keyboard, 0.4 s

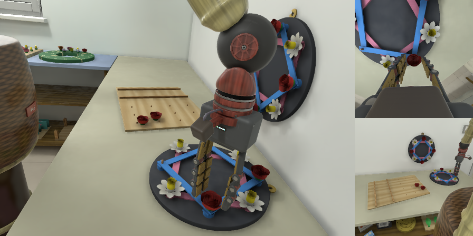R 102 307 329, 0 100 0, 77 0 -64, 48. Base. Camera 1161, 4 42 90, 100 -10 0

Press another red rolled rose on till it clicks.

> a1 r8 x24
